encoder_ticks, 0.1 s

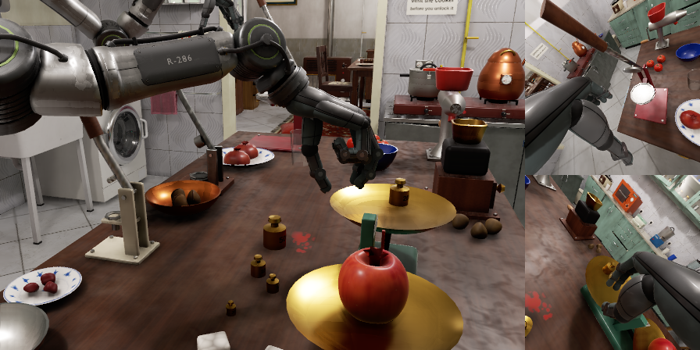R joints 5 48 94 27 -58 24, 600 -620 162, 10 -11 -99, 95 -27 13, 35, tips 18 30 148, 28 82 150, 8 82 149, -12 48 79, -25 47 71. L joints 42 18 102 15 -105 14, 728 265 367, 0 0 -100, -100 0 0, 114, tips 18 13 147, 25 -124 148, 5 -124 149, -15 -125 145, -33 -123 122. Torso joints 932. Camera 190 -1195 403, 40 86 -32, 90 -43 -1
2101,2591,3121,2353,1393,2322,35,18,30,148,28,82,150,8,82,149,-12,48,79,-25,47,71,2521,2250,3214,2216,851,2213,114,18,13,147,25,-124,148,5,-124,149,-15,-125,145,-33,-123,122,932

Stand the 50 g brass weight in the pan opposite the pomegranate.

2023,2579,3273,2297,1294,2446,34,18,30,148,28,82,150,8,82,149,-12,48,79,-25,47,71,2522,2249,3213,2214,851,2212,114,18,13,147,25,-124,148,5,-124,149,-15,-125,145,-33,-123,122,932
